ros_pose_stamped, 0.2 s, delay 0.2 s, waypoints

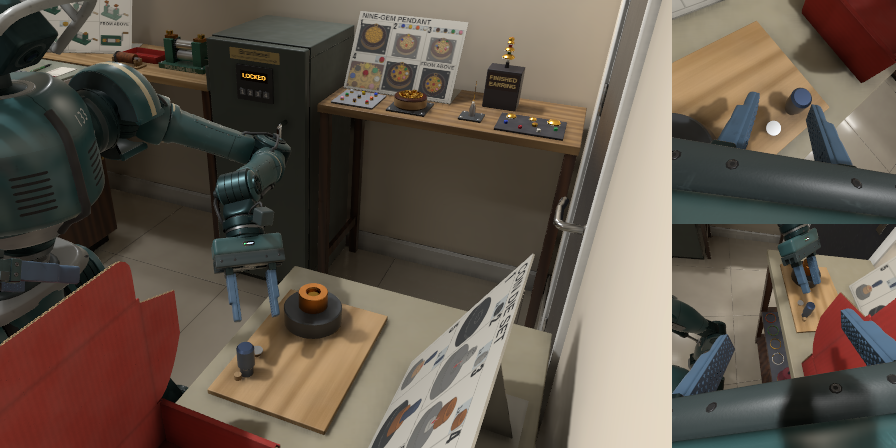R 300 -214 264, 27 81 -51, 91 -4 42, 110. L 461 21 102, 46 -56 -69, -75 -66 4, 50. Camera 865 -624 700, -34 80 -50, 92 40 3
right_pose: {position: {x: 0.2999, y: -0.2144, z: 0.2640}, orientation: {x: -0.555, y: -0.670, z: -0.461, w: 0.178}}
right_gripper: {position: 0.1100}
left_pose: {position: {x: 0.4613, y: 0.0206, z: 0.1018}, orientation: {x: 0.841, y: -0.370, z: 0.352, w: 0.180}}
left_gripper: {position: 0.0496}

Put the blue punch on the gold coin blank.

right_pose: {position: {x: 0.2999, y: -0.2144, z: 0.2639}, orientation: {x: -0.555, y: -0.670, z: -0.461, w: 0.178}}
left_pose: {position: {x: 0.4502, y: -0.0060, z: 0.0982}, orientation: {x: 0.796, y: -0.391, z: 0.411, w: 0.210}}
